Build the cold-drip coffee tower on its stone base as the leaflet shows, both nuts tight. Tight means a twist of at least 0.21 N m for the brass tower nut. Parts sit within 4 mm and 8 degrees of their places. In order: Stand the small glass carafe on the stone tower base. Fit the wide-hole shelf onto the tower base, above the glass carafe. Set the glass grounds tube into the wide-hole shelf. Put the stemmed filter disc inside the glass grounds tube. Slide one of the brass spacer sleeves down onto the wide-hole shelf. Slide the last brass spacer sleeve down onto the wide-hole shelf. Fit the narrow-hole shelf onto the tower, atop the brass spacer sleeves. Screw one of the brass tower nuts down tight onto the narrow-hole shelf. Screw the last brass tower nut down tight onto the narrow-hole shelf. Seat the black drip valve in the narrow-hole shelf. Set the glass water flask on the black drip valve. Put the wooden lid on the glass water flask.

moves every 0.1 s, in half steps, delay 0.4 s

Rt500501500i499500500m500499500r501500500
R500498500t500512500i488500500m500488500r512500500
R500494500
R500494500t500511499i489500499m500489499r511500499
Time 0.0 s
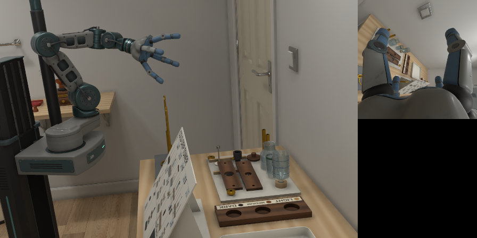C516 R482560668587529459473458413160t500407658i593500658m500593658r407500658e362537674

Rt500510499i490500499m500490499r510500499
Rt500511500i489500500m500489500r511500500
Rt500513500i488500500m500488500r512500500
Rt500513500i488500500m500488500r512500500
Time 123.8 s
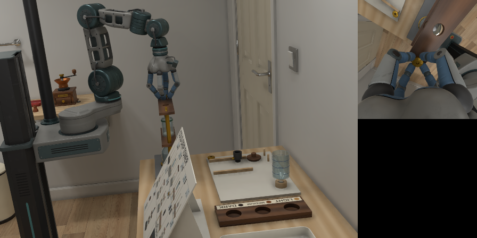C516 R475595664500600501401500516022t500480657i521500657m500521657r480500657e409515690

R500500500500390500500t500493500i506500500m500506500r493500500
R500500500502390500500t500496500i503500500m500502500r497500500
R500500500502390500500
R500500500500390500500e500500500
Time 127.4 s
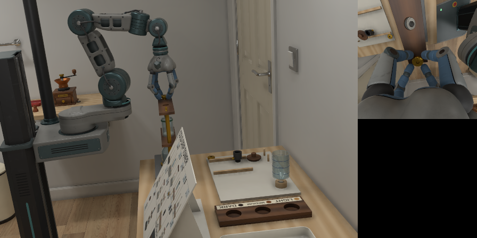C516 R475594664500600500438500578031t500475658i525500657m500525657r476500658e404518668

R498502500t500511494i482500491m500482491r519500490
R498502500500506500500t500516491i476500486m500476486r525500485
R498500500500542500500i477500487m500477487r524500486
R500500500500584500500i478500488m500478488
R500500500500606500500t500514493
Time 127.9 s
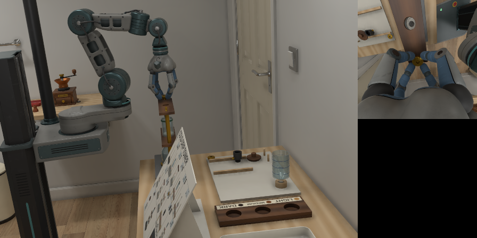C516 R475594664500600500438500578025t500479658i523500657m500523657r479500658e404518668

R500498500498610500500
R500498500498610500500
R500500502500610500500e507496534
R500500502500610500500
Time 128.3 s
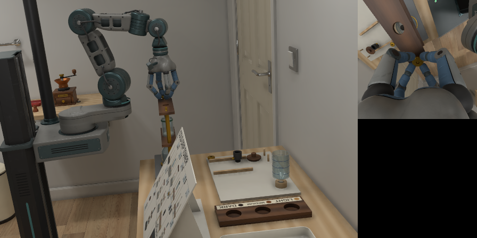C516 R475595664500600500473500596022t500480656i521500656m500521656r480500657e404518670

R500500502500610502500
R500500502500608502500
R500500502500608500500
R502500502498610500500
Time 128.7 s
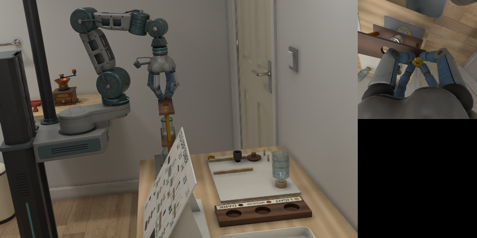C516 R475595664500600500550500587022t500480656i521500656m500521656r480500657e405518677

R502500502500610500500
R502500500500610500500
R502500500500610500500
R502500500500610500500
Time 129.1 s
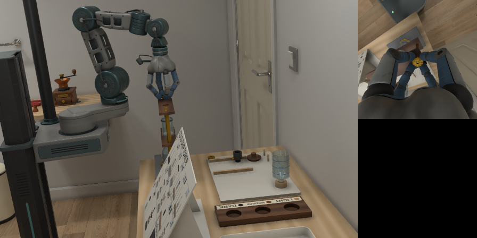C516 R475595664500600500597500526023t500480656i521500656m500521656r480500657e406517682

R502500500500610500500
R502500500500610500500
R502500500500610500500
R502500500500610500500
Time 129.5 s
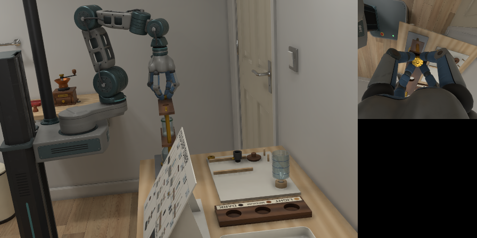C516 R474595664500600500586500449022t500480657i521500656m500521656r480500657e407516685

R502500500500610500500
R502500500498610500500
R502500500498610500500
R502500498500610500500
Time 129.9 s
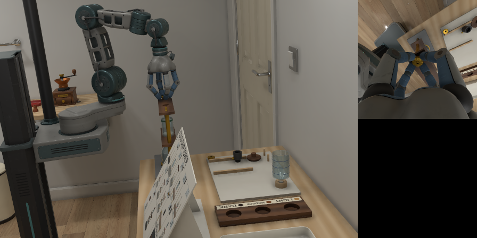C516 R474595664500600501524501403022t500480656i521500656m500521656r480500657e408515687

R502500498500610500500
R502500498500610500500
R500500498500610500500
R500500498500610500500
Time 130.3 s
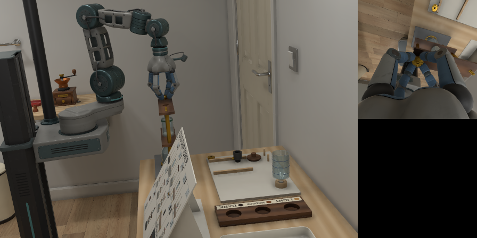C516 R475595664500600500448500415022t500480656i521500656m500521656r480500657e409515689

R500500500500602500500
R500500500498566500500
hold
R500500500500504500500t500511495i482500491m500482491r520500490
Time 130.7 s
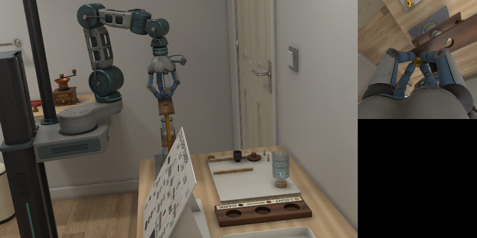C516 R475595664500600501403500477022t500480656i521500656m500521656r480500657e409515690

Rt500509496i485500493m500485493r516500492
hold
Rr517500492
Rt500505498i492500496m500492496r509500496
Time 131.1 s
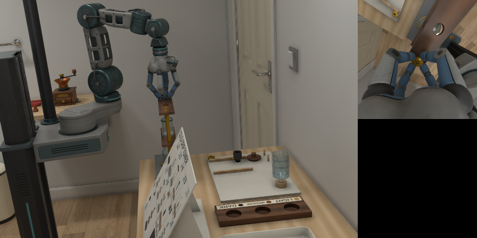C516 R475595664500600500401500516022t500480656i521500656m500521656r480500657e409515690

R500498498t500501500i499500500m500499500r501500500
R500498500500476500500t500498500i502500500m500502500r498500500
R500498500500434500500t500496500i504500500m500504500r496500500
R500500500500404500500t500496499i504500499m500504499r496500499
R500500498500392500500
R500498498500390500500t500498500i501500500m500501500r497500500
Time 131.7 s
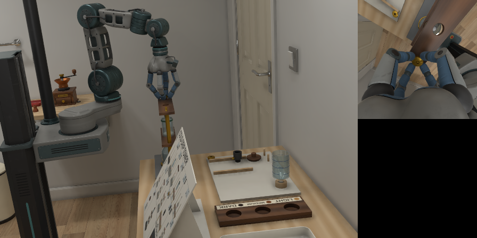C516 R475595664500600500401500514025t500479657i523500657m500523657r478500658e409515690

R500498500502390500500t500498501i501500501m500501501r497500500
R500500500502390500500t500498501
R500500500500390500500i501500501e500500500
R500500500500390500500m500501500
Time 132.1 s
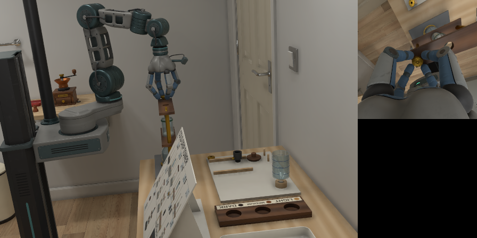C516 R475595664500600500414500449033t500474656i527500656m500527656r475500657e409515690

R500500502500390500500
R500500498500392500500
R500500498502392500500
R498500500502390500500
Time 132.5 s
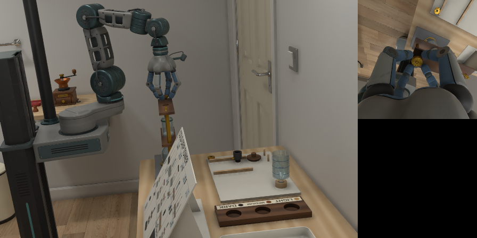C516 R475594664500600500476500403036t500473657i528500657m500527657r472500657e409515689

R500500500500390500500
R500500500500390500500
R500498500500390500500
R500500498500392500500
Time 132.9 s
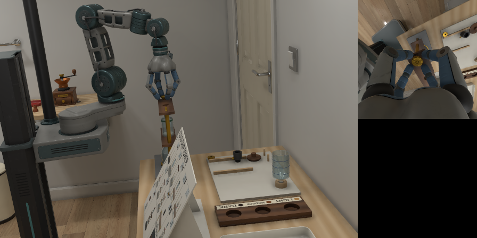C516 R475594664500600500552500414037t500472657i528500658m500528657r472500657e408515687

R500500500500392500500
R500500500502390500500
R500498500502390500500e498502488
R500500500500390500500
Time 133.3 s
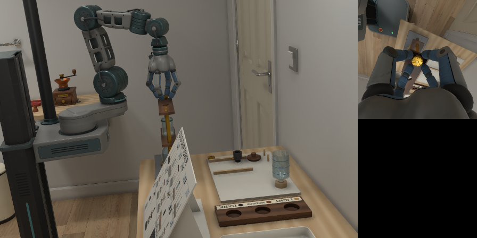C516 R475594664500600500597500477037t500472657i528500658m500528657r472500657e407516685

R500500502500390500500
R500500500500390500500
R500500498500392500500
R500500500500392500500
